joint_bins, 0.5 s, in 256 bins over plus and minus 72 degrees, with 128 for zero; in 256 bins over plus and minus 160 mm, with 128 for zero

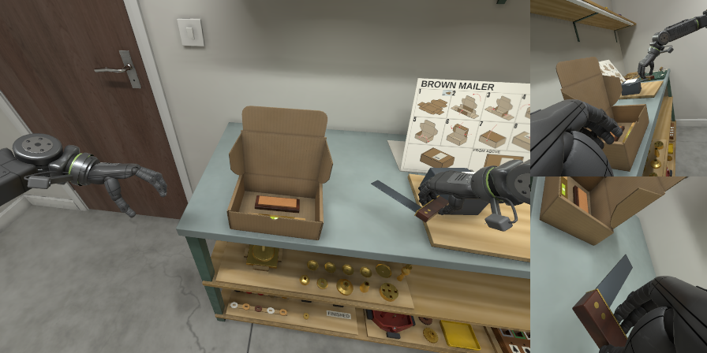R joints 109 72 -117 106 88 -41 -15, 539 -317 139, 17 -17 -97, 70 71 0, 20, tips 13 24 104, 17 57 105, 3 56 105, -11 53 102, -23 53 92. L joints 60 79 -66 92 149 -69 -51, 443 301 172, -26 -56 -79, -58 74 -33, 61, tips 12 -3 105, 18 -76 105, 3 -76 105, -10 -77 102, -23 -78 91. Torso joints 676. Base. Head 7 42. Camera 136 11 553, 74 10 -67, 13 -99 0

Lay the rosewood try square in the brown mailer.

123 107 132 136 134 133 121 15 128 129 128 128 128 128 128 127 127 128 128 128 128 128 128 128 128 128 128 128 128 128 193 128 128 128 128 128 128 128 128 128 128 128 128 128 128 128 128 128 128 128 128 128
